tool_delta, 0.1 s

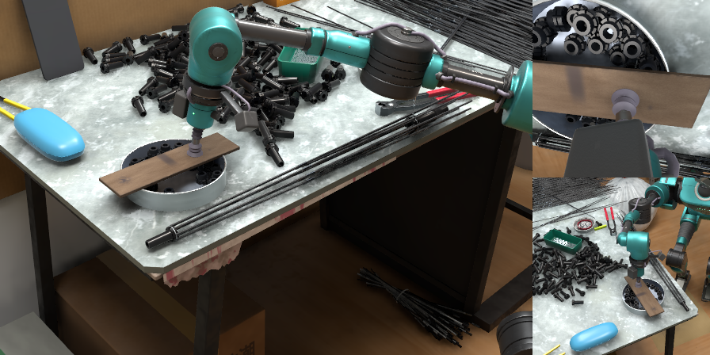R -105 618 1036, -21 98 -1, 54 12 83, 0. Camera 1344, 0 54 84, 100 -1 0

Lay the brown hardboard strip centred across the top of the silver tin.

R501501503500500500540
